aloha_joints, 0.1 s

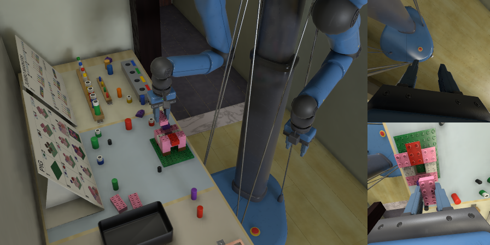R joints 11 -29 138 -3 -109 108, 249 -258 135, 0 -4 -100, 87 -49 3, 30. L joints -2 -56 141 0 -97 -3, 73 217 108, -19 1 -98, 9 100 -1, 46. Torso joints 720. Base. Camera 1059 440 1056, -60 -44 -67, -59 81 0
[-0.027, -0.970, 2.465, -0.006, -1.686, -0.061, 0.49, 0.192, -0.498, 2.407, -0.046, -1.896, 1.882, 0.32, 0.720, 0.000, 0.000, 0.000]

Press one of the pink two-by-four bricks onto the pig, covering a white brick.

[-0.033, -0.970, 2.465, -0.005, -1.686, -0.055, 0.49, 0.062, -0.580, 2.416, -0.008, -1.827, 2.033, 0.00, 0.720, 0.000, 0.000, 0.000]
